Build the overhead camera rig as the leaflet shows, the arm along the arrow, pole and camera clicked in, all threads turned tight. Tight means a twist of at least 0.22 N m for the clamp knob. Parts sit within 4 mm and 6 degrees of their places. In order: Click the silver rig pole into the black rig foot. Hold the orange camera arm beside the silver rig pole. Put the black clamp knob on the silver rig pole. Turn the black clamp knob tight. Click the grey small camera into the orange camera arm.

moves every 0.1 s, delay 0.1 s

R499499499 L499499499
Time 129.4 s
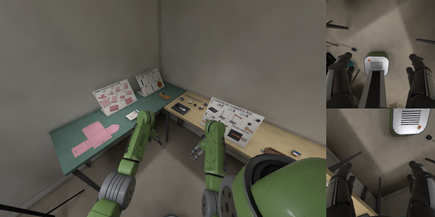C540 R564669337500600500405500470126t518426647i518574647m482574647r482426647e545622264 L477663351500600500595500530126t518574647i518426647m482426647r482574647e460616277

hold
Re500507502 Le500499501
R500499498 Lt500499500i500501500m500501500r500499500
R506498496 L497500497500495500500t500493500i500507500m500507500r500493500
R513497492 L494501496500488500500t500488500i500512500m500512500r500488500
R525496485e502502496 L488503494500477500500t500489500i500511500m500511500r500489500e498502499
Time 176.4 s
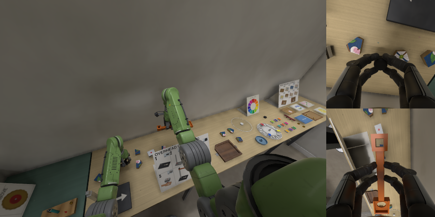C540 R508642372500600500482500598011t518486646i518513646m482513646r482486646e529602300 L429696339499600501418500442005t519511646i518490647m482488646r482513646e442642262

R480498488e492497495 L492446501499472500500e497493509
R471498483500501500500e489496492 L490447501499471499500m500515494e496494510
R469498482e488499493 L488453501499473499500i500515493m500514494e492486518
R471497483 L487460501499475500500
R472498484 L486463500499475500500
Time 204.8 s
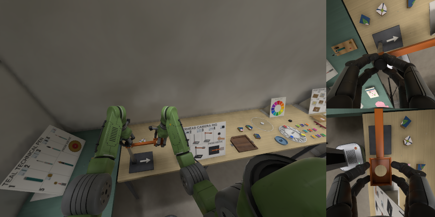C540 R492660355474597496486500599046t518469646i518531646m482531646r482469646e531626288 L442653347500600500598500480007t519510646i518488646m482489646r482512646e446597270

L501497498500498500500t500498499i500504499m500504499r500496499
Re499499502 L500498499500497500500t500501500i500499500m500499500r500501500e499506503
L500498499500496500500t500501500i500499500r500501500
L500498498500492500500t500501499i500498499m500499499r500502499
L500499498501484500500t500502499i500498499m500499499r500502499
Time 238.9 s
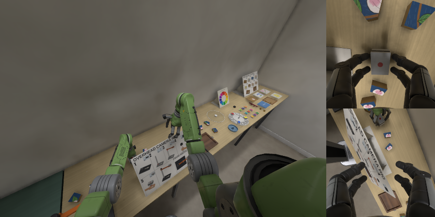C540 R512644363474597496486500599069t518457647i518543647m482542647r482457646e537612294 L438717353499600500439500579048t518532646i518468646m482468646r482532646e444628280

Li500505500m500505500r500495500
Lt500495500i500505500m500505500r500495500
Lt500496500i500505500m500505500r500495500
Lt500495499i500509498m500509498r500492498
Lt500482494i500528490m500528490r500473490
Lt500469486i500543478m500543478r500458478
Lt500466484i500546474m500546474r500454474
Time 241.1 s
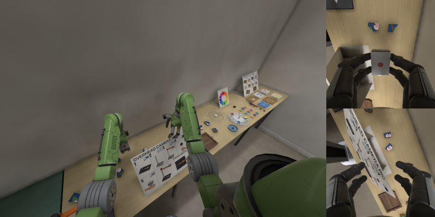C540 R512644363474597496486500599069t518457647i518543647m482542647r482457646e537612294 L435660347500600502456499590035t518525646i518474646m482474646r482525646e443617272

L495451491498506500500
R500499499 L496456492499506500500
L497466494
L498479496499503500500
L499490498
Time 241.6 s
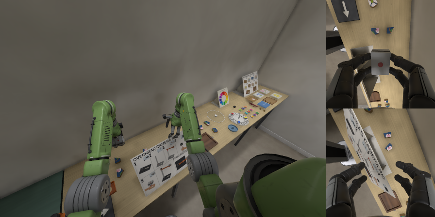C540 R512644363474597496486500599069t518457647i518543647m482542647r482457646e537612294 L433641344500600501464500593035t518525646i518474646m482474646r482525646e442604272

hold
hold
hold
hold
B492500504
B478500511
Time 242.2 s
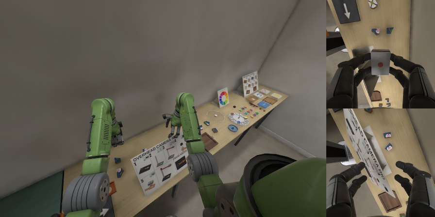C540 R512644363474597496486500599069t518457647i518543647m482542647r482457646e537612293 L433640344500600500464500593035t518525646i518474646m482474646r482525646e442603270

B463500519
B452500525
B444500529
B441500531
B443500530
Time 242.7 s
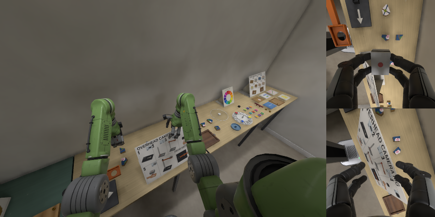C540 R513643362474597496486500599069t518457647i518543647m482542647r482457646e538612290 L433639343500600500464500593035t518525646i518474646m482474646r482525646e443603267

B449500527
B459500521
B474500514
B488500507
hold
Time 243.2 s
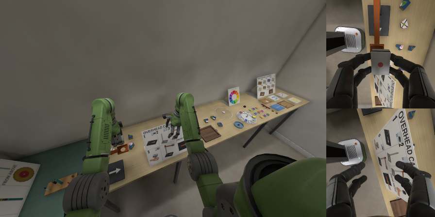C540 R512643364474597496486500599069t518457647i518543647m482542647r482457646e537612297 L432639346500600500464500593035t518525646i518474646m482474646r482525646e441603275

hold
hold
hold
hold
hold
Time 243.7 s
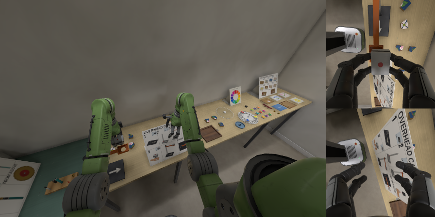C540 R513644363475597496486500599069t518457647i518543647m482542647r482457646e538612293 L433640344500600500464500593035t518525646i518474646m482474646r482525646e442603270

hold
hold
hold
L501503499
L503506497
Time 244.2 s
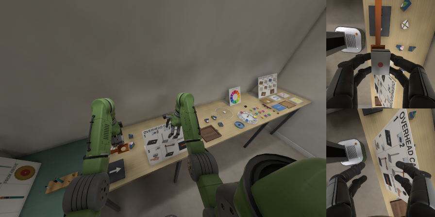C540 R512644363474597496486500599069t518457647i518543647m482542647r482457646e537612294 L433640344500600500464500593035t518525646i518474646m482474646r482525646e442603272

L505511494500500501500e503505497
L506514494e503505496
L506513495e503504498
L504509496e501503499
L501504498500500500500e501501501
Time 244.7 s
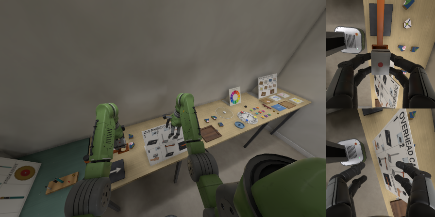C540 R512644363474597496486500599069t518457647i518543647m482542647r482457646e537612294 L435647343499600499464500593035t518525646i518474646m482474646r482525646e443606269

L500501499e500500502
hold
Lr500456476
hold
hold
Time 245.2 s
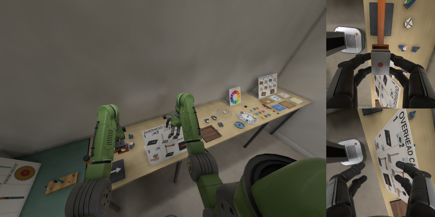C540 R512644363474597496486500599069t518457647i518543647m482542647r482457646e537612294 L436648343499600499464500593035t518525646i518474646m482474646r482525646e444606269

hold
hold
hold
L500500498
hold
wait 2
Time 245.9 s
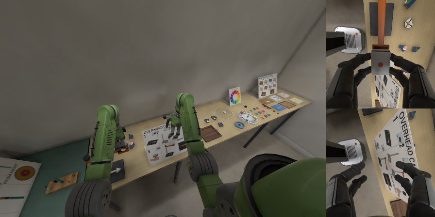C540 R512644363474597496486500599069t518457647i518543647m482542647r482457646e537612294 L436648342499600499464500593035t518525646i518474646m482474646r482525646e444607269

hold
L499500498499501500500
L499502498
L500504498
L500505498
L500505498
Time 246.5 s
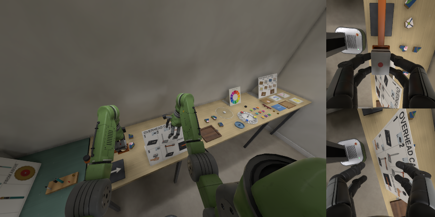C540 R512644363474597496486500599069t518457647i518543647m482542647r482457646e537612294 L436649342499600498465501594035t518525646i518474646m482474646r482525646e444607269

L500504499
L500504499
L500505499
L500505498
L500505498
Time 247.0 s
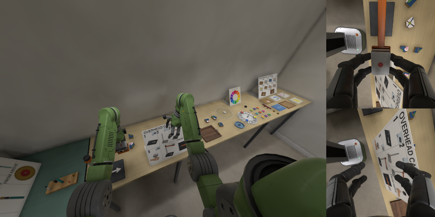C540 R512644363474597496486500599069t518457647i518543647m482542647r482457646e537612294 L436653342499600498465501594035t518525646i518474646m482474646r482525646e444609268

L500505499
L500505499
L500504499
L500505498
L500505498
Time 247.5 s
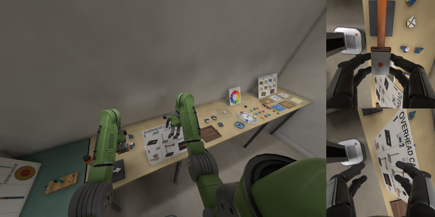C540 R512644363474597496486500599069t518457647i518543647m482542647r482457646e537612294 L436656342499600498465501594035t518525646i518474646m482474646r482525646e444611268

L499506498
L499508498
L499510498
L499513498
L499515498
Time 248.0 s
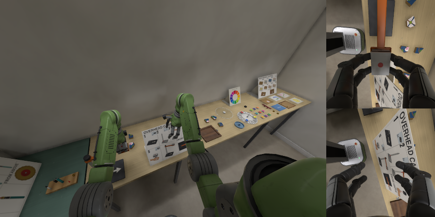C540 R512644364474597496486500599069t518457647i518543647m482542647r482457646e537613295 L435656343499600500465500594035t518525646i518474646m482474646r482525645e443612269

L499515498
L499500500500500500500
L499500499499500500500
hold
hold
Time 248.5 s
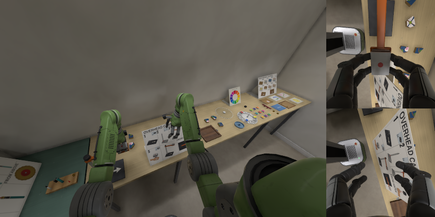C540 R512644364474597496486500599069t518457647i518543647m482542647r482457646e537612295 L436656343499600499465501594035t518525646i518474646m482474646r482525645e444612269

hold
hold
L499501498t500477491i500534485m500534485r500466486
L499500498t500493498i500511497m500511497r500489497
Lt500501500i500500501m500500501r500500501
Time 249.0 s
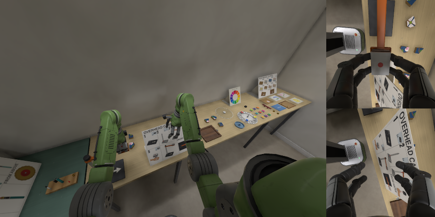C540 R512644363474597496486500599069t518457647i518543647m482542647r482457646e537612295 L436656343499600499465500594036t518525646i518474646m482474646r482526646e444612268

L500499498t500501500i500499500m500499500r500501500
L500497498t500501500i500499500m500499500r500501500
L500493498t500502500i500499500m500499500r500501500
L500480499501500500500t500506500i500494500m500494500r500506500
L499466498503500501500t500513500i500489500m500489500r500513500
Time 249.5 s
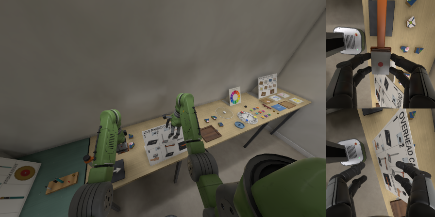C540 R512644363474597496486500599069t518457647i518543647m482542647r482457646e537612294 L436654342499600499465500594042t518529646i518471646m482471646r482529646e444610268

L495456495511500504500t500510500
L490451492519500506500r500507500
L485451488522500507500m500497500
L481456487521500507500
L484468490515500505500
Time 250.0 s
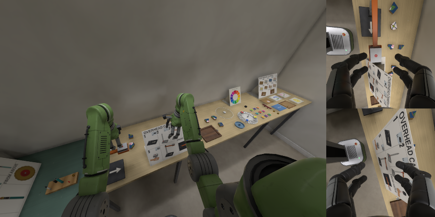C540 R512644363474597496486500599069t518457647i518543647m482542647r482457646e537612294 L430630340490596527466471590063t518540646i518461646m482461646r482540646e444610256

L489480494509500503500
L494491498504500502500
Le498512506
Re500499501 Le499510508
hold
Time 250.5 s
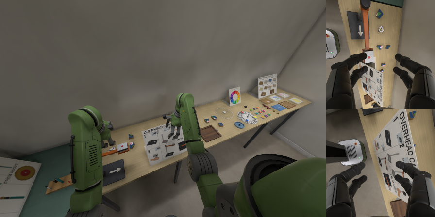C540 R512644363474597496486500599069t518457647i518543647m482542647r482457646e537612294 L426622338486591539468459585063t518540646i518461646m482460646r482540646e444613254

hold
hold
hold
hold
hold
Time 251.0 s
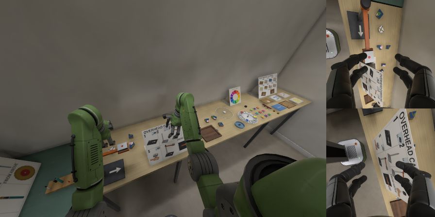C540 R512643363474597496486500599069t518457647i518543647m482542647r482457646e537612295 L426622338486591539468459585063t518540646i518461646m482460646r482540646e444613255

hold
hold
hold
hold
hold
